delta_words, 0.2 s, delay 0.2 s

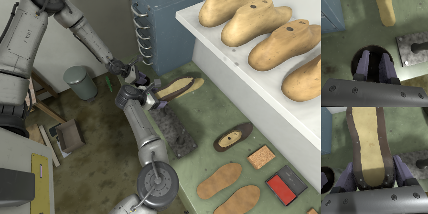R -29 604 385, 66 65 39, 51 0 -86, 70. L -119 669 549, 67 73 12, 18 0 -98, 24. Base. Camera 1645, -3 87 49, 100 3 0

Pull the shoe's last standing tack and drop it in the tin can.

R right 12 down 4 away 4 cw 1 close 12 L right 42 up 64 near 8 cw 8 tipright 1 B500500500
